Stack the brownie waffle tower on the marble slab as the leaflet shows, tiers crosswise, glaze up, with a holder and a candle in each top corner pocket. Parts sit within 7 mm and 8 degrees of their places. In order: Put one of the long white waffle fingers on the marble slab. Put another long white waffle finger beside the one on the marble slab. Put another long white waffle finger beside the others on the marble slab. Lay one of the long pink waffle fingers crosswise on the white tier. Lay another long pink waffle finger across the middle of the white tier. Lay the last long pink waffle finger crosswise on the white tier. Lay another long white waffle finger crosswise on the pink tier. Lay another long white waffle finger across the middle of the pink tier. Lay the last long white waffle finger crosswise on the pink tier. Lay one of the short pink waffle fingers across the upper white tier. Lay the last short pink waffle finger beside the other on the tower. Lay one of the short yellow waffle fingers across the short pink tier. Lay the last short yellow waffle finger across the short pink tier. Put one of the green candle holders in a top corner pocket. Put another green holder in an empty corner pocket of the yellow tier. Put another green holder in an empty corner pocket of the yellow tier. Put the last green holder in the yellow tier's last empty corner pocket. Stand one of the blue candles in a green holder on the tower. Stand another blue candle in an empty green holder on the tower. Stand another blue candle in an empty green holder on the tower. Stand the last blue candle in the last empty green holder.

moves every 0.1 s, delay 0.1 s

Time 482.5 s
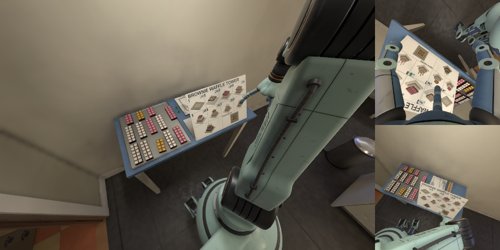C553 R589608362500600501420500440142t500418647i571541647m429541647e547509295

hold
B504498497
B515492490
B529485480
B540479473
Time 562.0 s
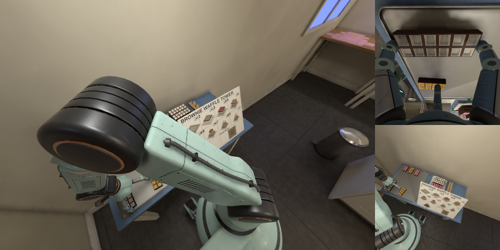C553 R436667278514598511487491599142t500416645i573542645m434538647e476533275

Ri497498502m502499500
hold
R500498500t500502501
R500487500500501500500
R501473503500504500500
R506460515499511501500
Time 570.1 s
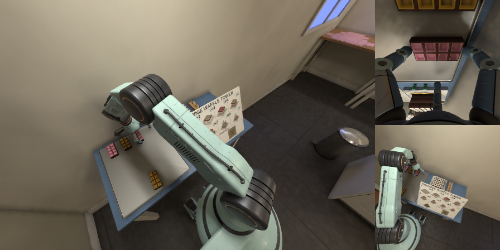C553 R427666359518597515486488598110t500436646i555532647m445531647e475554312

Rt500507500i495497500m504498500
Ri491495500m509495500
Ri496498500
Rt500497500i501500500m504498500
Rt500498500i498498500
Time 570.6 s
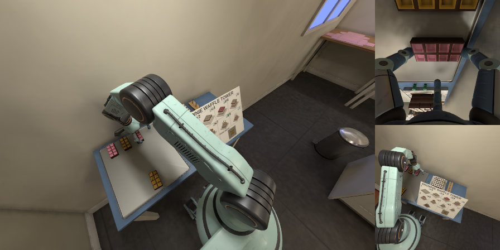C553 R427666359518597514486488598098t500442646i550530647m453527647e475554312

Rt500499500
Rt500502500i496497500m501499500
Rt500503500i496498500m502499500
Rt500503500
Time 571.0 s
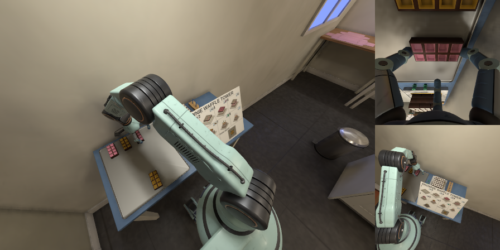C553 R427666359518597514486488598098t500440646i549528647m453527647e475554312

Rt500503500i497498500
Ri498497500
R500498500
R500488500
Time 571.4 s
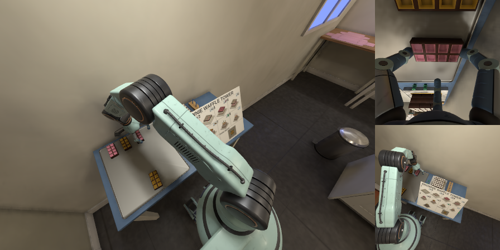C553 R427666359518597514486488598095t500441646i548528647m455526647e475554312

R502476501
R512464503
R524458506
R536463510
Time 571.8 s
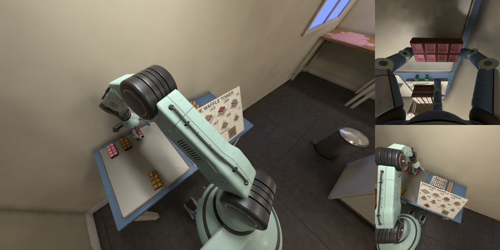C553 R431654360518597515486488598095t500441646i548528647m455526647e479548310

R545474512499499499500
R550482516
R552488519
R551494522
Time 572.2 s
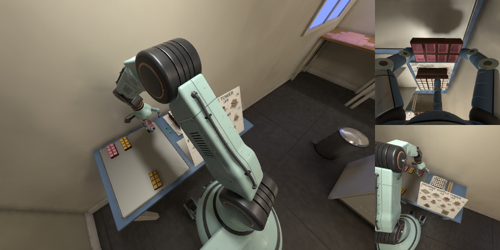C553 R451643366518597514485488598095t500441646i547528647m455526647e492534310

R549498525500500500500
R548500529
R546500532500499499500t500503500i497497500m502499500
R543500534
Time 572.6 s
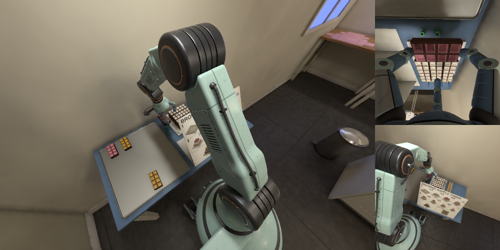C553 R472642378518597514485489598094t500441646i547528647m455526647e503529313

R542500536
R544500536
R543501533
R535504524
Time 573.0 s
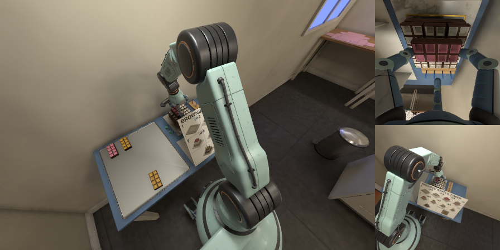C553 R492642394518597514484489598092t500442646i547527647m456525647e510530320

R524506515501499500500
R512504507
hold
R500500500
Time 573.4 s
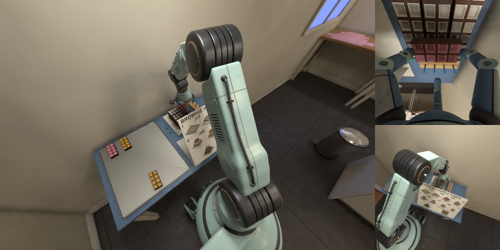C553 R500644399518597515483488598092t500442646i546527647m456525647e515532325

hold
R500501500
R500506500500501500500
R499511500
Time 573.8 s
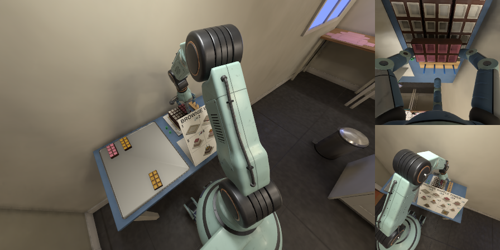C553 R500645400518597515484488598092t500442646i546527647m456525647e515532325

R499510500
R500506500
R500502500
hold
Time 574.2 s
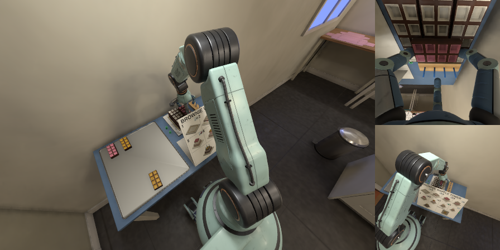C553 R500648399518597515484488598092t500443646i546527647m456525647e514534326

hold
Rt500501500i499499500
Rt500499500i500501500
Rt500498500i502501500m498501500
Rt500496500i504502500m496502500
Rt500492500i508504500m489506500
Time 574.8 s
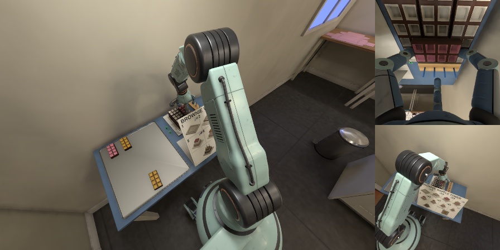C553 R500648399518597515484488598093t500442646i547528647m456525647e514534326

Rt500494500i507504500
Rt500498500
Rt500501500
hold
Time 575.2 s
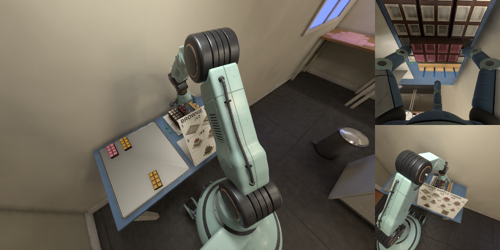C553 R500648400518597515484488598110t500435646i554532647m446531647e514534326

hold
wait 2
R499487499
R494476496
R476479484
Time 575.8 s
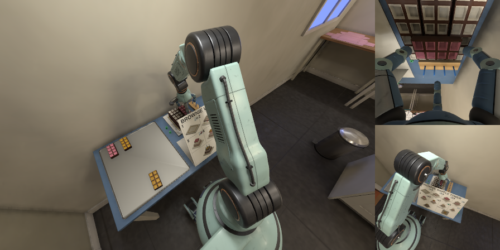C553 R500645399518597515484488598110t500436646i554532647m446531647e514533325

R458488472
R449495466
R448499465499501500500
R449500465
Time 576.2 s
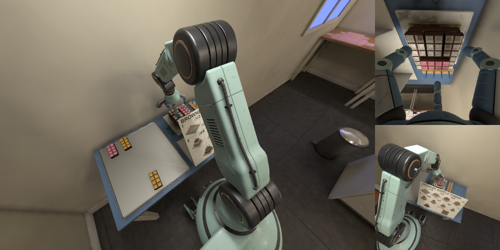C553 R482640387518597515484488598110t500436646i554532647m446531647e509529318

R448500464
R448501463
R448501464500500500500
R448500465
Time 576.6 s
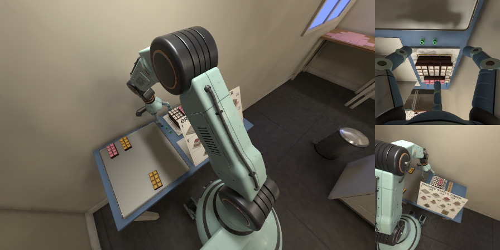C553 R459640371519597514485488598110t500436646i554532647m446531647e499530312

R447500465
R447500467
R446500468500501501500
R446501469
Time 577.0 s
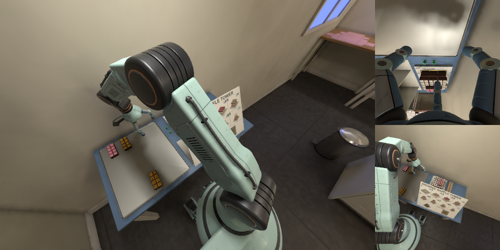C553 R435640355519597515485488598110t500436646i554532647m446531647e488534306

R445502469
R445506471
R446513473
R452526476
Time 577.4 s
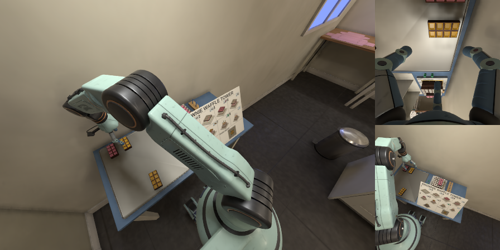C553 R411642342519597514486488598110t500436646i554532647m446531647e474545301

R459537480
R474538488
R489531496500500501500
R497518500
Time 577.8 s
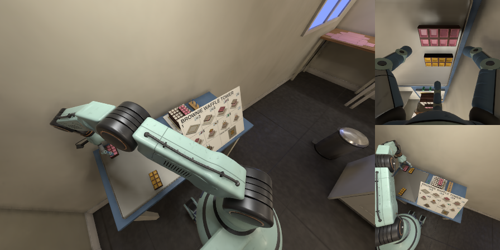C553 R397656334519597514486488598111t500436646i554532647m446531647e462565298

hold
hold
hold
R500506500
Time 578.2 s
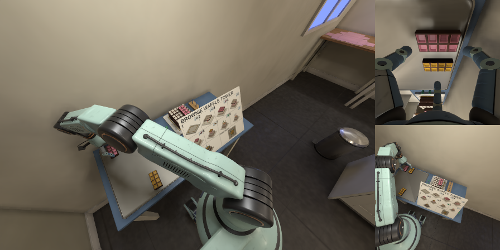C553 R396659334519597514486488598111t500436646i554532647m446531647e461568298

R499513501
R498515501
R499513500
R500509500
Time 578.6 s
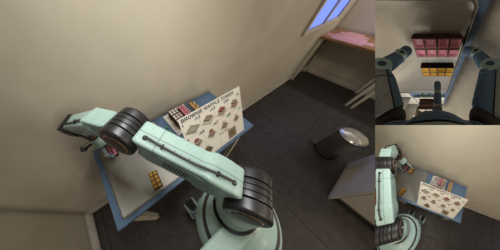C553 R395664335519597514486488598111t500436646i554532647m446531647e460571298

R500506500
hold
hold
Ri501500500
Rt500507500i496497500m504498500
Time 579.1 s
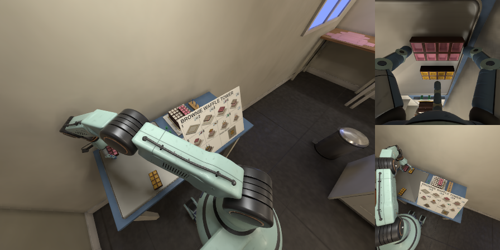C553 R395666335518597514486488598110t500436646i554532647m446531647e459572298

Rm508495500
Rt500505500i496497500
Ri496497500m504498500
Rt500498500i498498500
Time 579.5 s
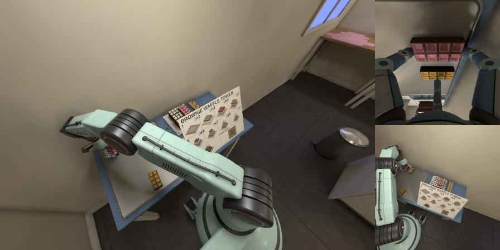C553 R395666335518597514486488598099t500442646i551530646m452527647e459572298

hold
Rt500502500i497498500m502499499
Ri496498500
Ri496498500m502499500
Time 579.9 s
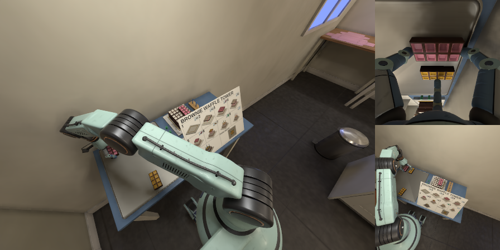C553 R395666335519597514486488598097t500441646i549529646m454527647e459572298

Ri497497500m502499500
hold
R500498500t500503500
R501487500
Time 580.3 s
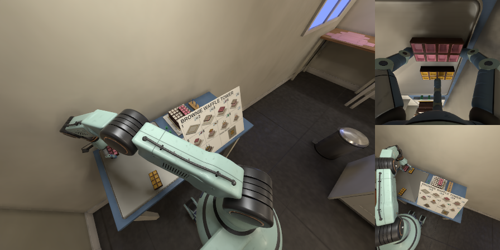C553 R395666335519597514486488598095t500441646i548528646m456526646e459572298

R503474500
R512461501
R524454501
R538458503
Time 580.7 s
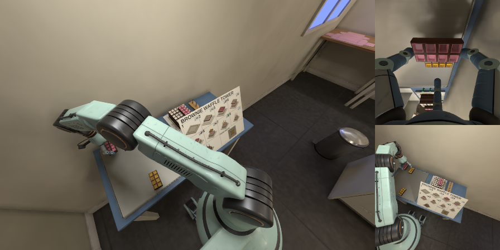C553 R399653335518597514486488598094t500442646i548528646m456526646e463563298

R548469506
R554479509
R556486511
R557492516499500499500
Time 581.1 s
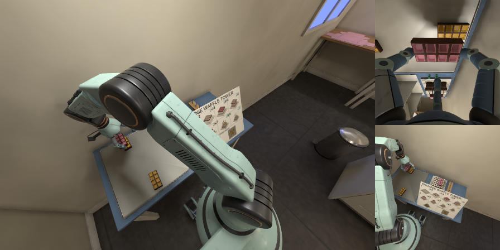C553 R420641338518597515486488598093t500442646i548528646m456526646e477540298

R557496520
R554498525
R552499530500499499500
R549500535
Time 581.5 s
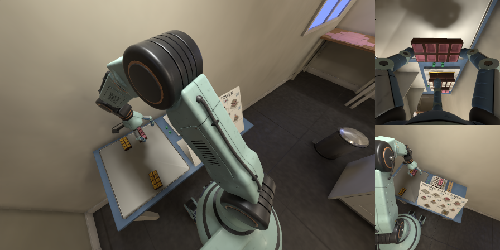C553 R444639348518597514486489598093t500443646i548528646m456526646e492528300

R546500539
R542500543
R540500544
R539500544
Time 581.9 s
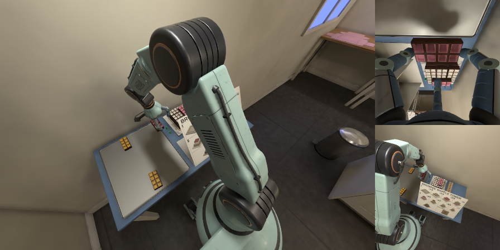C553 R464639366518597514485489598093t500443646i548528646m456526646e501525307

R539500544t500503500i497497500m502499500
R541500542
R541501539
R533506530501499500500
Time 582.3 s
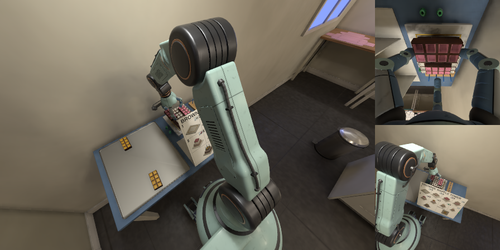C553 R482639385518597514485489598091t500443646i547528646m457525646e508527315

R522510518
R511507508
R503503502
hold
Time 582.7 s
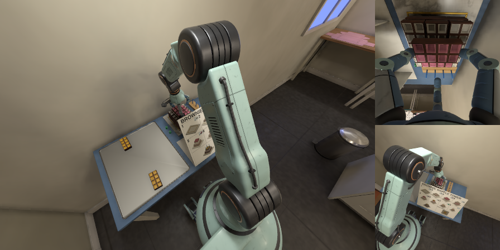C553 R491642392518597515484488598091t500444646i547527646m458525646e511529320

hold
R499506500
R500511500500501500500
R501512501
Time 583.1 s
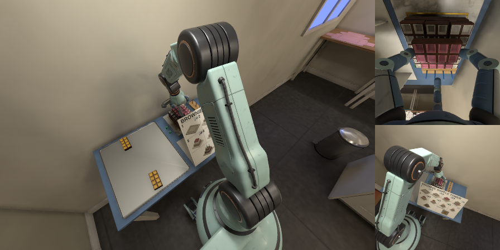C553 R490644392518597515484488598090t500444646i547527646m458525646e511530321

R502510501
R502508501
R501505501
hold
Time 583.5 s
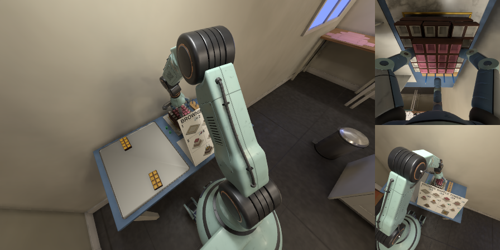C553 R491648392518597514485488598090t500444646i547527646m458525646e510532323

R500501500
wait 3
Rt500501500i499499500
Rt500499500i501501500m499501500
Rt500496500i503502500m497502500
Rt500494500i505503500m495503500
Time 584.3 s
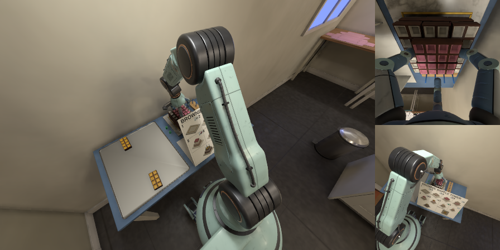C553 R491649392518597515485488598091t500443646i547528646m457525646e510532323

Rt500491500i508504500m488507500
Rt500496500i506503500
Rm493504500
hold
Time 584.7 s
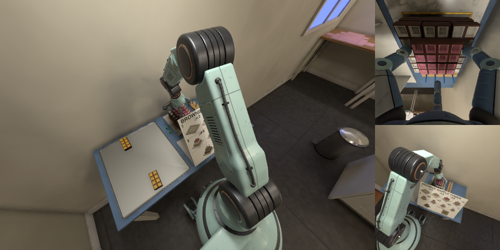C553 R491649392518597515485488598110t500436646i554532647m447531647e510532323

hold
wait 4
R499486499499499500500
R494475497498497500500
R477478486496492502500
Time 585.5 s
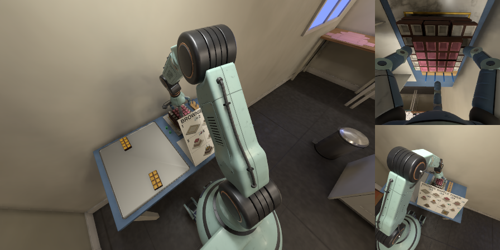C553 R491645392518597514484489598111t500437646i555532646m446532647e511531322

R458488475494487503500
R448495470494485504500
R447499469494485504500
R447500468494485505500
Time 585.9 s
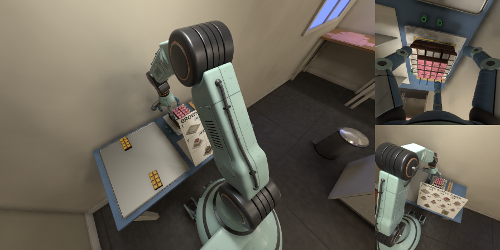C553 R472640381511599509466495594111t500437646i555532646m446532647e507529316

R447500469494485505500
R446501468494484506500
R447501468494484506500
R448500469495485506500
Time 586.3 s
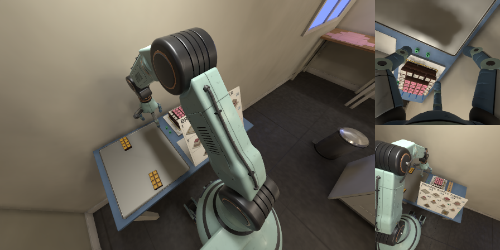C553 R449640367503600502445499583111t500437646i555532646m446532647e499530312

R447500469495485506500
R447501469496485507500
R447502469496484507500
R448505470497485507500
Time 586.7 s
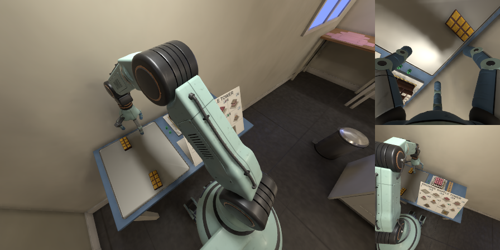C553 R425640352495600496427499568111t500437646i555532646m446532647e490535309

R449513470497485508500
R455527474497485508500
R464539480497485508500
R479539488498488507500
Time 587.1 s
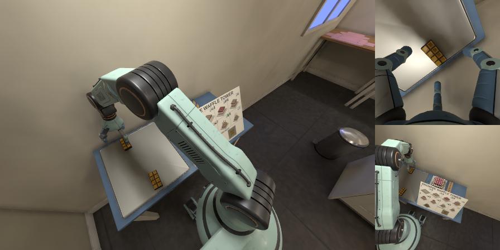C553 R404648340486598489413494549111t500437646i555532646m446532647e480543307

R492532495499492505500
R499518499500496503500
R500507501
R500501500500500501500
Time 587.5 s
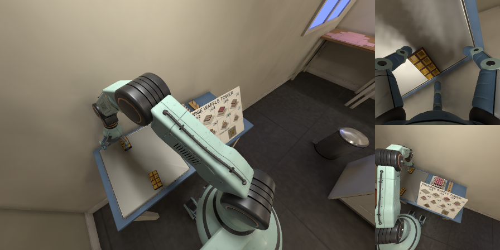C553 R400659337482597486409489540111t500437646i555532646m446532647e475551309

hold
R500501501
R499506502
R499510502
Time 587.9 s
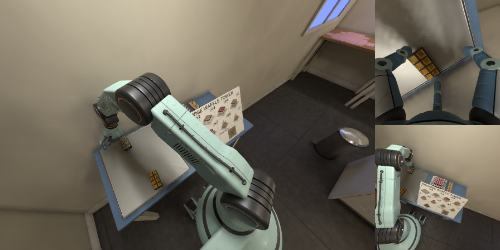C553 R400660337481597486409488540111t500437646i555532646m446532647e475551309

R499512501
R500512501
R500510500
R500507500
